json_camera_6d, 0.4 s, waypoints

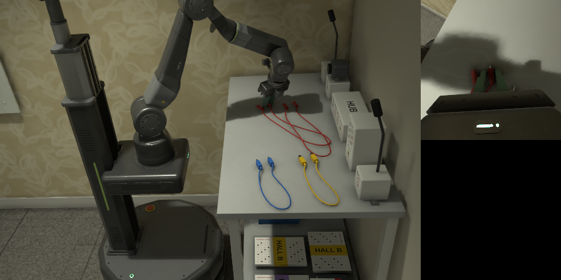R 228 -148 1680, -12 56 82, 86 -35 37, 20. Base. Camera 843, -9 -83 -55
{"arm": {"position": [0.228, -0.148, 1.680], "rotation": [-0.494, -0.748, 0.442, 0.861, -0.353, 0.366], "gripper": 0.020}, "base": [0.000, 0.000, 0.000]}

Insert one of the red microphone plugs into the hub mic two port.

{"arm": {"position": [0.228, -0.151, 1.679], "rotation": [-0.495, -0.748, 0.443, 0.861, -0.354, 0.364], "gripper": 0.000}, "base": [0.000, 0.000, 0.000]}
